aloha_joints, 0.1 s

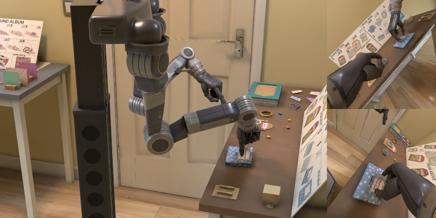R joints -59 18 53 93 18 -87 -62, 422 0 45, 0 0 -100, 34 94 0, 23, tips 15 20 124, 15 72 126, 6 43 74, -10 40 66, -21 39 60. L joints 32 -3 18 115 54 -104 -73, 345 277 108, 18 -16 -97, -74 63 -24, 0, tips 32 -78 94, 29 -110 122, 5 -40 64, -10 -38 58, -22 -38 54. Torso joints 630. Base. Camera 100 -1560 857, 2 92 -38, 100 -2 -1
[0.559, -0.050, 0.310, 2.000, 0.945, -1.807, -1.267, 0.00, 0.032, -0.078, 0.094, 0.029, -0.110, 0.122, 0.005, -0.040, 0.064, -0.010, -0.038, 0.058, -0.022, -0.038, 0.054, -1.038, 0.322, 0.920, 1.620, 0.316, -1.514, -1.089, 0.24, 0.015, 0.020, 0.124, 0.015, 0.072, 0.126, 0.006, 0.043, 0.074, -0.010, 0.040, 0.066, -0.021, 0.039, 0.060, 0.630, 0.000, 0.000, 0.000]

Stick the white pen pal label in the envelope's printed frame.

[0.559, -0.050, 0.310, 2.000, 0.945, -1.806, -1.267, 0.01, 0.032, -0.078, 0.094, 0.029, -0.110, 0.121, 0.005, -0.040, 0.064, -0.010, -0.038, 0.058, -0.022, -0.038, 0.054, -1.038, 0.322, 0.920, 1.621, 0.315, -1.513, -1.087, 0.24, 0.015, 0.020, 0.124, 0.015, 0.071, 0.126, 0.006, 0.044, 0.073, -0.010, 0.040, 0.065, -0.021, 0.039, 0.059, 0.630, 0.000, 0.000, 0.000]
